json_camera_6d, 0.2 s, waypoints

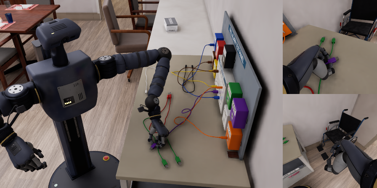R -350 244 929, 46 55 70, 52 47 -71, 14, tips 17 26 106, 17 67 108, 7 43 75, -10 40 66, -21 39 60. L 65 261 1272, -29 93 22, -73 -36 58, 4, tips 19 -33 107, 18 -61 107, 6 -43 71, -9 -40 63, -21 -39 56. Base. Camera 941, -4 -82 -57
{"right": {"position": [-0.350, 0.244, 0.929], "rotation": [0.717, -0.694, 0.067, 0.520, 0.469, -0.713], "gripper": 0.014, "thumb": [0.017, 0.026, 0.106], "index": [0.017, 0.067, 0.108], "middle": [0.007, 0.043, 0.075], "ring": [-0.010, 0.040, 0.066], "little": [-0.021, 0.039, 0.060]}, "left": {"position": [0.065, 0.261, 1.272], "rotation": [-0.616, -0.007, -0.788, -0.733, -0.362, 0.576], "gripper": 0.004, "thumb": [0.019, -0.033, 0.107], "index": [0.018, -0.061, 0.107], "middle": [0.006, -0.043, 0.071], "ring": [-0.009, -0.040, 0.063], "little": [-0.021, -0.039, 0.056]}, "base": [0.000, 0.000, 0.000]}

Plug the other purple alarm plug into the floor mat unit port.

{"right": {"position": [-0.349, 0.244, 0.929], "rotation": [0.717, -0.694, 0.067, 0.520, 0.470, -0.713], "gripper": 0.014, "thumb": [0.017, 0.026, 0.106], "index": [0.017, 0.067, 0.108], "middle": [0.007, 0.043, 0.075], "ring": [-0.010, 0.040, 0.066], "little": [-0.021, 0.039, 0.060]}, "left": {"position": [0.064, 0.255, 1.267], "rotation": [-0.615, -0.005, -0.789, -0.733, -0.365, 0.574], "gripper": 0.000, "thumb": [0.023, -0.066, 0.081], "index": [0.025, -0.030, 0.082], "middle": [0.006, -0.043, 0.068], "ring": [-0.010, -0.040, 0.060], "little": [-0.020, -0.039, 0.054]}, "base": [0.000, 0.000, 0.000]}
